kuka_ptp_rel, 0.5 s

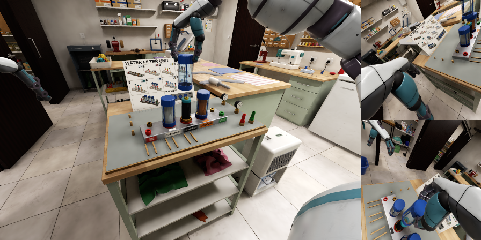R joints 5 104 62 104 105 -79 9, 647 -442 324, 0 1 -100, 94 34 0, 50, tips 22 23 153, 34 93 155, 9 94 154. L joints 114 29 -43 95 75 -94 7, 797 48 226, 0 -1 -100, -65 76 -1, 119, tips 21 14 152, 30 -130 154, 6 -130 154. Torso joints 279. Camera 245 -60 390, 64 -56 -52, -66 -75 0

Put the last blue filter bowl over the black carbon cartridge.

R: PTP_REL {A1 -0.65, A2 -2.41, A3 -1.31, A4 1.80, A5 -1.06, A6 1.70, A7 -1.52}
R: GRIP(35.6)
L: PTP_REL {A1 0.03, A2 -0.04, A3 -0.03, A4 0.04, A5 -0.03, A6 -0.03, A7 0.06}
